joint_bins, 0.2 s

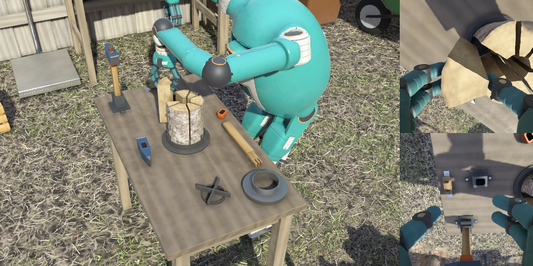R joints 101 93 -46 131 121 -102 -22, 326 -260 1076, 0 1 -100, 0 100 1, 63, tips 0 -40 146, 12 39 146, -12 39 146. L joints 107 38 -68 98 -87 94 -148, 455 -5 955, 0 -3 -100, -64 77 -3, 42, tips 0 29 145, 12 -31 146, -12 -30 146. Torso joints 432. Base. Camera 904 1344 1879, -31 -71 -63, -91 40 -1

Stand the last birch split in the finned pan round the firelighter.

128 128 128 128 128 128 127 127 128 128 128 128 128 128 128 128 128 126 131 126 137 125 128 131 55 128 128 128 128 128 128 128 128 128 128 128 128 128
